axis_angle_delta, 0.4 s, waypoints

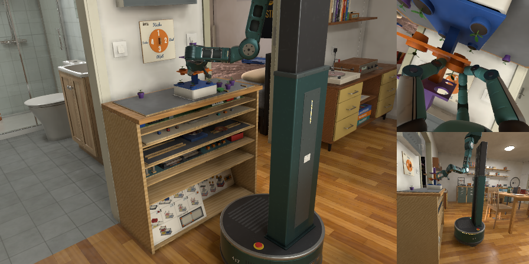R 511 75 992, 85 -25 -46, 31 95 6, 25, tips 0 -45 153, 9 5 151, -6 4 150. Base. Camera -844 1152 1307, 72 -59 -37, -65 -76 -4

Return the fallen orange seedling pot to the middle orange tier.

position: 0.0 0.0 0.0; rotation: -0.32 0.95 -0.03 0.6; gripper: 4.0; thumb: 0.0 -1.4 0.0; index: 0.3 0.2 0.0; middle: -0.5 0.3 0.2
base: 0.0 0.0 0.0
